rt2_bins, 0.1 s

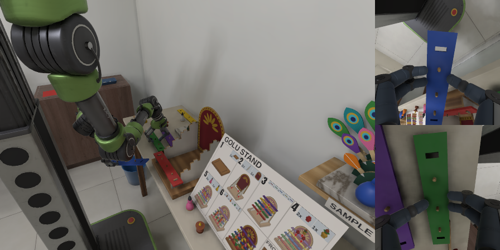R 379 154 18, -24 0 -97, -97 0 24, 32, tips 0 -24 129, 12 25 131, -12 25 131. L 158 24 55, 13 -31 -94, 80 60 -8, 32, tips 0 24 129, 12 -25 131, -12 -24 131. Base. Camera 109 -738 666, 40 76 -51, 88 -47 -1

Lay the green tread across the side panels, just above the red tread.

0 128 127 141 128 128 128 221 128 128 128 128 128 128 128 128 128 128 128 128 128 128 128 220 128 128 128 128 128 128 128 128 128 128 128 128
